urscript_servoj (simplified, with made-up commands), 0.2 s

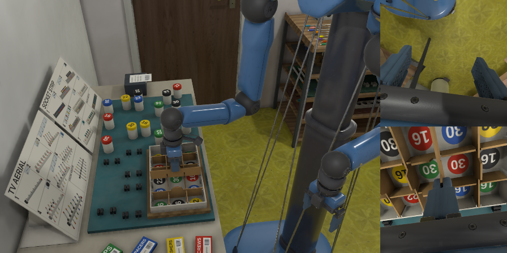R joints 5 -4 110 0 -107 25, 408 -245 113, 0 0 -100, 50 87 0, 2. L joints -3 -45 138 0 -93 0, 170 211 117, 0 0 -100, 5 100 0, 94. Torso joints 831. Base. Camera 885 564 1042, -44 -65 -62, -81 58 -3
right: servoj([0.0870, -0.0640, 1.9279, -0.0022, -1.8595, 0.4365])
right: rq_move(249)
left: servoj([-0.0521, -0.7803, 2.4023, 0.0011, -1.6257, -0.0012])
left: rq_move(0)
set_torso([0.831])
set_base([0.000, 0.000, 0.0000])

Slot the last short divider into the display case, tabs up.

right: servoj([0.0873, -0.0644, 1.9208, -0.0022, -1.8519, 0.4351])
right: rq_move(254)
set_base([0.000, 0.000, -0.0001])
